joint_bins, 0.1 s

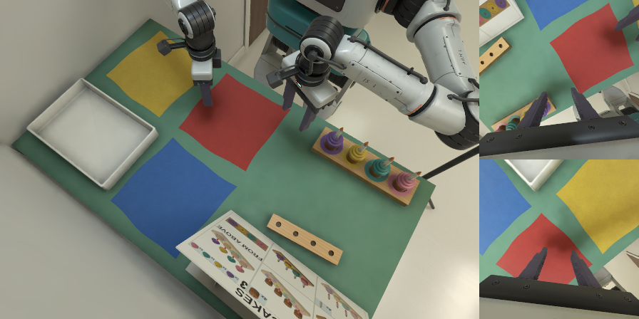R joints 95 30 -94 106 -86 88 -56, 423 -96 864, 0 0 -100, -75 -66 0, 61. L joints 93 43 -77 121 100 -102 61, 364 158 931, 0 1 -100, -31 -95 -1, 62. Torso joints 282. Base. Camera 749 289 1590, -28 -23 -93, -64 77 0

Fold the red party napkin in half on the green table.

127 127 127 128 126 127 138 121 126 122 127 124 125 128 114 123 128 128 128 128
